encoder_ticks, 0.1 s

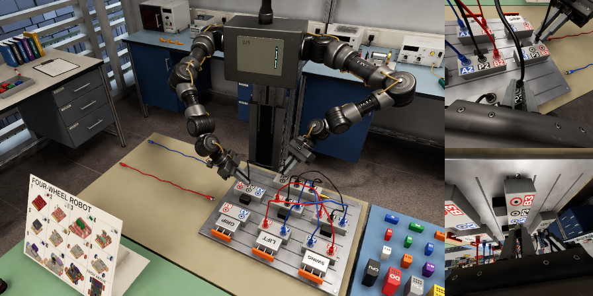R joints 87 0 -122 54 -17 38 -105, 626 99 105, -9 70 -71, -99 -10 2, 12. L joints 83 58 -117 122 -13 -30 -90, 523 228 101, 57 -45 -69, -62 -79 0, 13. Torso joints 813. Base. Camera 1432 354 940, -72 -31 -62, -37 93 -4
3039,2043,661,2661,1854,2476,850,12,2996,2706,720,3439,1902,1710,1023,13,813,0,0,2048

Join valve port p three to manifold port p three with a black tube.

3037,2043,658,2660,1860,2475,839,0,2995,2706,720,3438,1902,1710,1022,0,813,0,0,2048
